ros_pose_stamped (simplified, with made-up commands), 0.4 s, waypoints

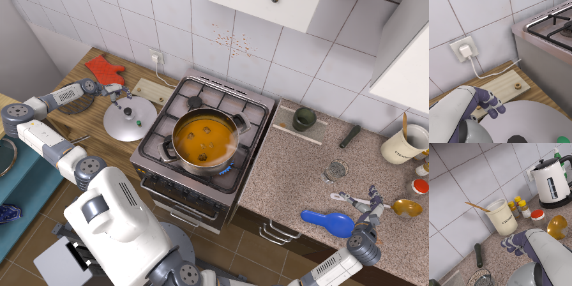R 708 -438 401, 49 75 -44, 83 -55 -1, 96, tips 15 -12 123, 21 106 124, 4 106 125, -13 107 122, -28 104 102. L 389 614 145, 9 -33 -94, -96 -27 0, 60, tips 15 -9 124, 24 -84 125, 6 -85 125, -10 -40 66, -21 -39 59. Base. Camera 116 -257 1326, 34 29 -89, 72 -69 5
right_pose: {position: {x: 0.7076, y: -0.4380, z: 0.4009}, orientation: {x: -0.749, y: -0.401, z: -0.463, w: 0.252}}
right_gripper: {position: 0.0960}
right_thumb: {thumb_x: 0.0152, thumb_y: -0.0123, thumb_z: 0.1230}
right_index: {index_x: 0.0211, index_y: 0.1058, index_z: 0.1242}
right_middle: {middle_x: 0.0042, middle_y: 0.1058, middle_z: 0.1253}
right_ring: {ring_x: -0.0125, ring_y: 0.1067, ring_z: 0.1216}
right_little: {little_x: -0.0281, little_y: 0.1044, little_z: 0.1022}
left_pose: {position: {x: 0.3888, y: 0.6139, z: 0.1448}, orientation: {x: 0.785, y: -0.595, z: 0.140, w: 0.104}}
left_gripper: {position: 0.0598}
left_thumb: {thumb_x: 0.0148, thumb_y: -0.0094, thumb_z: 0.1243}
left_index: {index_x: 0.0239, index_y: -0.0839, index_z: 0.1254}
left_middle: {middle_x: 0.0063, middle_y: -0.0846, middle_z: 0.1251}
left_ring: {ring_x: -0.0099, ring_y: -0.0399, ring_z: 0.0658}
left_little: {little_x: -0.0212, little_y: -0.0392, little_z: 0.0592}
base: {forward: 0.0000, left: 0.0000, turn_left: 0.000}

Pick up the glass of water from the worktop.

right_pose: {position: {x: 0.7494, y: -0.4414, z: 0.3449}, orientation: {x: -0.705, y: -0.417, z: -0.494, w: 0.293}}
right_thumb: {thumb_x: 0.0149, thumb_y: -0.0120, thumb_z: 0.1231}
right_index: {index_x: 0.0211, index_y: 0.1056, index_z: 0.1243}
right_middle: {middle_x: 0.0042, middle_y: 0.1060, middle_z: 0.1253}
right_ring: {ring_x: -0.0126, ring_y: 0.1067, ring_z: 0.1216}
left_pose: {position: {x: 0.3893, y: 0.6139, z: 0.1445}, orientation: {x: 0.785, y: -0.595, z: 0.139, w: 0.105}}
left_gripper: {position: 0.0605}
left_thumb: {thumb_x: 0.0149, thumb_y: -0.0091, thumb_z: 0.1243}
left_index: {index_x: 0.0239, index_y: -0.0842, index_z: 0.1251}
left_middle: {middle_x: 0.0063, middle_y: -0.0842, middle_z: 0.1251}
left_ring: {ring_x: -0.0107, ring_y: -0.0400, ring_z: 0.0661}
left_little: {little_x: -0.0209, little_y: -0.0392, little_z: 0.0593}
base: {forward: 0.0000, left: 0.0001, turn_left: 0.000}
